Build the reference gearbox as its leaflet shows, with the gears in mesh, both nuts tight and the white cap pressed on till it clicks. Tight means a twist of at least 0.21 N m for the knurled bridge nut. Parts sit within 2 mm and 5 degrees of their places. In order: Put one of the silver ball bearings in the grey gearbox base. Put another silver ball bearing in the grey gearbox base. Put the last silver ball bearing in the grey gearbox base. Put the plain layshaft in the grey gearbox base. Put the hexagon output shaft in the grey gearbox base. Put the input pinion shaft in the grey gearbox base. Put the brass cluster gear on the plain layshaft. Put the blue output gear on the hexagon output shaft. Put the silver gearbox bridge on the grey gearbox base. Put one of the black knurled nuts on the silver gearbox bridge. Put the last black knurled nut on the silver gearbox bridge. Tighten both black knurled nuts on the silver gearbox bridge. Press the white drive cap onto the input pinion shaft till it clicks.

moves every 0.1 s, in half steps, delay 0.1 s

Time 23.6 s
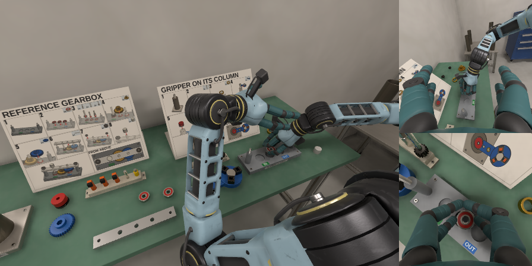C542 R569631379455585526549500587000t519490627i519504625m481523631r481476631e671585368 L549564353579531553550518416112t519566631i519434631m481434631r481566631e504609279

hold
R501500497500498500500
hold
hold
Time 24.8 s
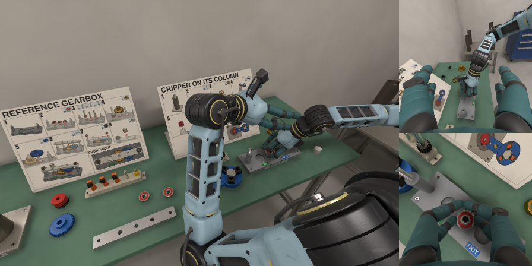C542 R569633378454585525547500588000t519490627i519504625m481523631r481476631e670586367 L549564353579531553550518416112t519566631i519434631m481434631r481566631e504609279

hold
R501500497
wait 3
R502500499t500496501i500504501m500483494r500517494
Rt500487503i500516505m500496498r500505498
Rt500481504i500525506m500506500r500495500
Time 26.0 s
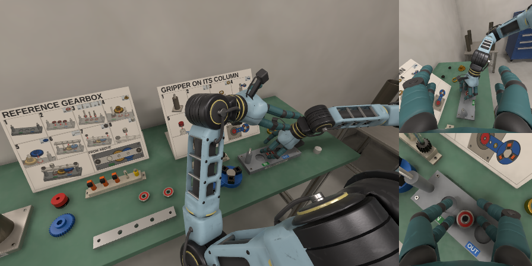C542 R569633378454585525547500588043t519470631i519528631m481530631r481470631e671586367 L549564353579531553550518416112t519566631i519434631m481434631r481566631e504609279

hold
Rm500499500
Rr500501500
hold
R503486501 L490506496496492501500t500488500i500512500m500512500r500488500
R505464507500502500500 L470520490488480503500
R517442526500504500500t500499500i500501500m500501500r500499500 L445536486480468504500t500489500i500511500m500511500r500489500
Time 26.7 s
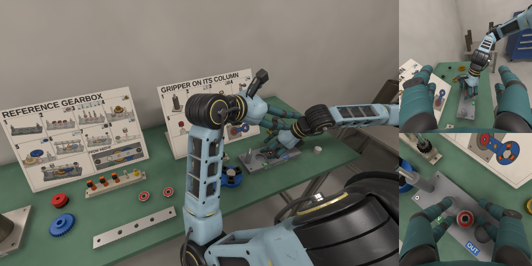C542 R569632378454585525547500588045t519469631i519530631m481531631r481469631e671585367 L548565353578531554551518416112t519564631i519436631m481436631r481564631e504610278

R533428551499504498500 L422550482475462503500t500489499i500510499m500510499r500490499
R552428576499506498500 L410560480474458504500t500489500i500511500m500511500r500489500
R568440594i500501500 L403564478474458504500t500489500i500511500m500511500r500489500e506506429
R582454598499506498500 L401566479472458505500t500489500i500512500m500512500r500488500e508504434
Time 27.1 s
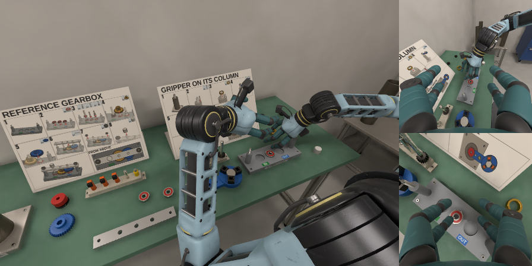C542 R573622385455586526549500587046t519469631i519531631m481531631r481469631e675580369 L537572351566539564566510425082t519548631i519450631m481450631r481550631e503610268

R596464595499506498500 L399566480472456505500t500495500i500504500m500504500r500496500e509502441
R610474581499506498500 L399568480472456505500t500496500i500504500m500504500r500496500
R623482561499506498500 L399568478472456505500t500499500
R631486538499506498500 L399568478472456505500t500493499i500511499m500511499r500489499
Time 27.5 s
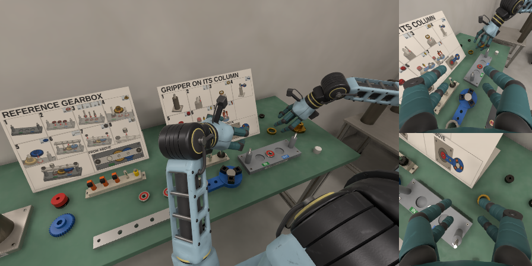C542 R588616401456586526552500585047t519468631i519531631m481531631r481469631e686573366 L520583348549550571582501442064t519539631i519459631m481459631r481541631e505611258

R638492516499506498500 L397568479472456505500t500499500i500503500m500503500r500497500
R637496497499506496500 L397568481472456505500t500493499i500510499m500510499r500490499e501492470
R631502484499506496500 L399570480472456505500t500502500i500498500m500498500r500502500e499494477
R613510476499506496500 L399572480472456505500e498494479
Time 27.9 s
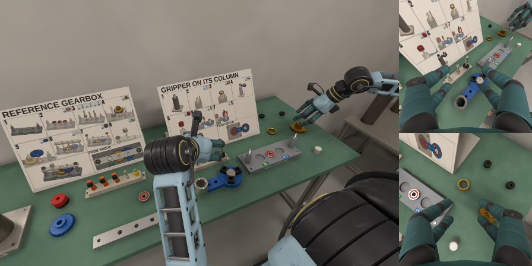C542 R607614405458586527554500584047t519468631i519531631m481531631r481469631e701565355 L505593345534561572592496461055t519535631i519465631m481465631r481535631e505610251

R586518478 L402576481472456505500e497492482
R556518484499504496500 L405578482472456505500e496492484
R530514490 L407582483472456505500e496492489
L414588485472456505500e495496493
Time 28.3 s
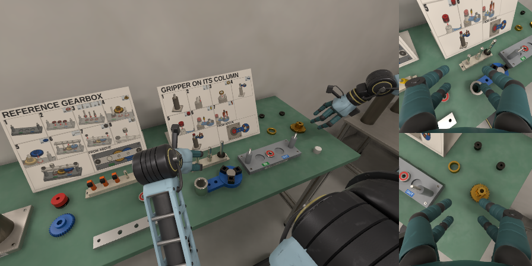C542 R625616402460587528557500582047t519468631i519531631m481531631r481469631e710557344 L487606342513573567599493487057t519536631i519463631m481463631r481537631e505609248

L423594486473456507500e499498496
L439592488473456507500e499502503
L460582490473456507500e500502511
L479560496476464505500
